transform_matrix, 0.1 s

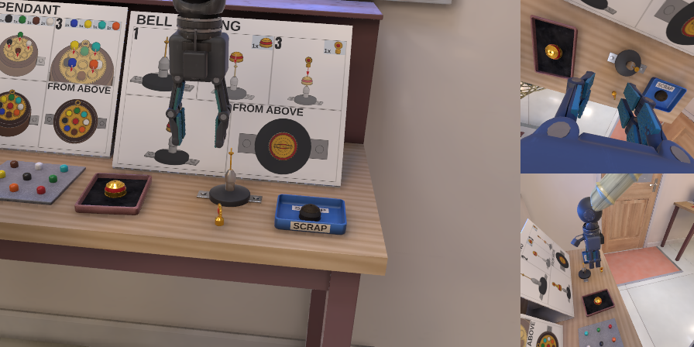R 641 -25 132, 1 -1 -100, 93 -36 1, 52. Camera 454 -835 425, 31 86 -40, 95 -32 5
matrix: 0.364 0.931 0.009 0.641 0.932 -0.364 -0.007 -0.025 -0.003 0.011 -1.000 0.132; gripper: 0.052

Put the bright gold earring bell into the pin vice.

matrix: 0.347 0.938 0.003 0.587 0.938 -0.347 0.000 0.002 0.001 0.003 -1.000 0.131
